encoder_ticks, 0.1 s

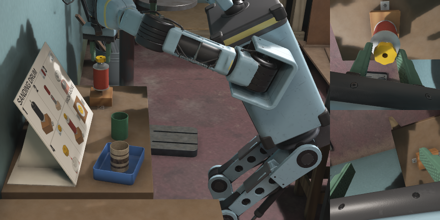R joints 154 39 -88 109 -56 103 -105, 401 -161 284, 0 0 -100, 0 100 0, 110. L joints 140 4 -101 63 -67 91 136, 576 5 169, -1 -1 -100, 98 -18 -1, 42. Torso joints 369. Camera 365 1787 929, -1 -88 -47, -100 -1 4
3805,2494,1047,3292,1409,3217,848,110,3641,2097,896,2765,1284,3083,3598,42,369

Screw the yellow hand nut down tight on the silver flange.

3804,2494,1047,3292,1409,3217,848,110,3642,2097,895,2765,1285,3082,3615,2,369
